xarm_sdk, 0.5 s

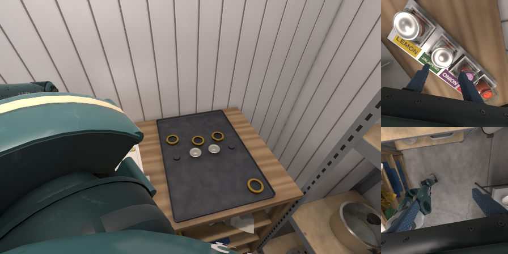R 112 -427 437, 0 0 -100, -34 -94 0, 110. L 46 749 128, 0 0 -100, 91 42 0, 61. Base. Head 50 42. Camera 83 64 635, 48 57 -67, 77 -64 0
right.set_servo_cartesian([112.4, -426.9, 437.3, 179.9, 0.1, -19.6])
right.set_gripper_position(850)
left.set_servo_cartesian([45.6, 748.9, 128.5, -179.8, -0.2, 115.1])
left.set_gripper_position(469)
base.move(0.0, 0.0, 0.0)
head.move(50.0, 41.9)

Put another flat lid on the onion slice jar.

right.set_servo_cartesian([112.7, -426.9, 437.0, 180.0, 0.1, -19.6])
left.set_servo_cartesian([135.9, 678.4, 137.6, -180.0, -0.1, 108.3])
left.set_gripper_position(523)
base.move(0.2, -0.1, 0.0)
head.move(49.9, 41.9)
